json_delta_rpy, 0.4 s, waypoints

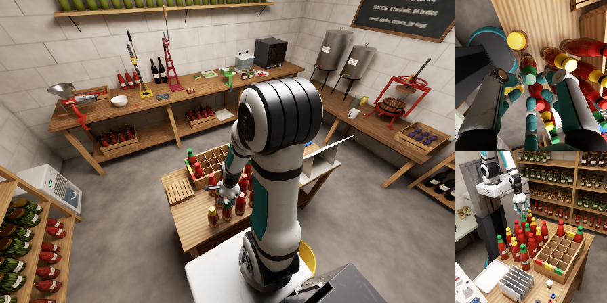R 377 -46 258, 10 3 -99, 30 -95 0, 38, tips 0 -28 146, 26 -8 146, 16 22 146, -16 22 146, -26 -8 147. Base. Camera 13 148 1010, 61 -33 -72, -47 -88 0

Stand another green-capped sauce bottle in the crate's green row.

{"arm": {"position": {"x": 1.8, "y": 0.1, "z": -40.1}, "rotation": {"roll": 0.0, "pitch": 0.1, "yaw": 0.0}, "thumb": {"thumb_x": 0.0, "thumb_y": 0.2, "thumb_z": -0.3}, "index": {"index_x": 0.0, "index_y": -0.4, "index_z": -0.2}, "middle": {"middle_x": 0.1, "middle_y": 0.0, "middle_z": 0.0}, "ring": {"ring_x": 0.1, "ring_y": 0.0, "ring_z": -0.2}, "little": {"little_x": 0.9, "little_y": 0.0, "little_z": 0.0}}}
